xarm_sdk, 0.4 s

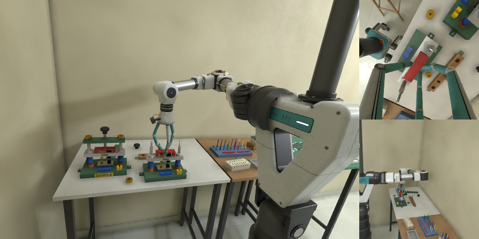R 264 -448 123, -3 0 -100, 5 -100 0, 22, tips 0 -27 199, 8 9 197, -12 8 197. Base. Camera 445 305 515, -30 -91 -28, -96 28 10
arm.set_servo_cartesian([263.8, -448.0, 122.7, 180.0, 1.5, 2.8])
arm.set_gripper_position(109)
arm.move_thumb(0.0, -26.9, 198.6)
arm.move_index(8.0, 8.7, 196.7)
arm.move_middle(-11.6, 8.0, 196.7)
base.move(0.0, 0.0, 0.0)

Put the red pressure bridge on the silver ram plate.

arm.set_servo_cartesian([263.7, -447.6, 118.5, 180.4, 1.8, 2.2])
arm.set_gripper_position(36)
arm.move_thumb(0.0, -7.2, 193.1)
arm.move_index(8.6, -5.6, 194.4)
arm.move_middle(-12.5, -2.7, 195.2)
base.move(0.1, 0.1, 0.0)
